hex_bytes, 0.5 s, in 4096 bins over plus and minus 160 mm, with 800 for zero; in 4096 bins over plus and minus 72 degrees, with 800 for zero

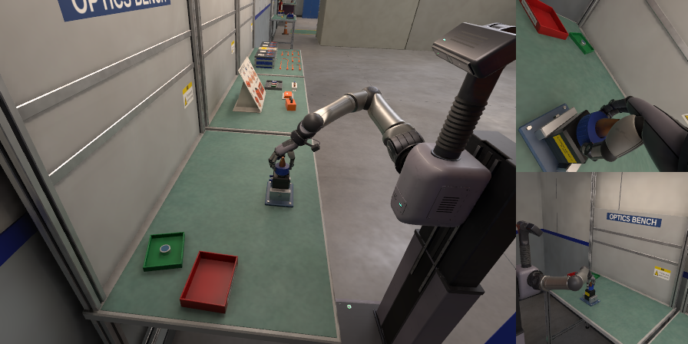R 109 576 888, 0 100 0, -100 0 -8, 47, tips 12 10 105, 20 69 105, 6 70 105, -8 36 47. Base. Camera 710, 2 56 83, 100 -3 0

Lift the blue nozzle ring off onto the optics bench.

7FF8047DC8008008009B780080D7F7800800800800800800800800800800800800
